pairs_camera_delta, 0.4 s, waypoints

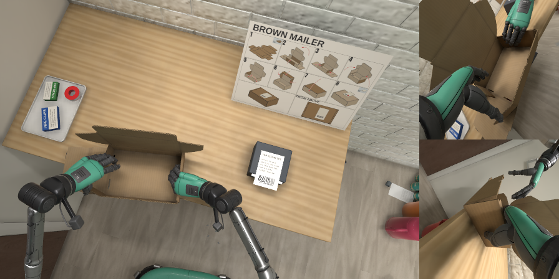R -92 124 992, -22 -34 92, -97 3 -22, 3, tips 14 41 123, 22 59 124, 3 59 124, -12 59 120, -28 61 109. L -326 118 897, -7 22 97, -71 68 -20, 96, tips 15 12 123, 21 -106 124, 4 -106 125, -12 -107 122, -27 -102 104. Base. Camera 1874, 0 -25 -97

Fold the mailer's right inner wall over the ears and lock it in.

R: position x=+0 y=+3 z=+11 rotation rx=-0.4 ry=+0.0 rz=-0.5 grip=-3 thumb thumb_x=+8 thumb_y=+38 thumb_z=-23 index index_x=-2 index_y=-17 index_z=-7 middle middle_x=+1 middle_y=-10 middle_z=-4 ring ring_x=+0 ring_y=-2 ring_z=-1 little little_x=+1 little_y=-2 little_z=+0 | L: position x=+17 y=+15 z=-13 rotation rx=-11.7 ry=-8.5 rz=-17.8 thumb thumb_x=+0 thumb_y=+0 thumb_z=+0 index index_x=+0 index_y=+0 index_z=+1 middle middle_x=+0 middle_y=+0 middle_z=+0 ring ring_x=+0 ring_y=+0 ring_z=+0 little little_x=-1 little_y=-3 little_z=-2 | base forward=+0 left=+0 turn_left=+0.0
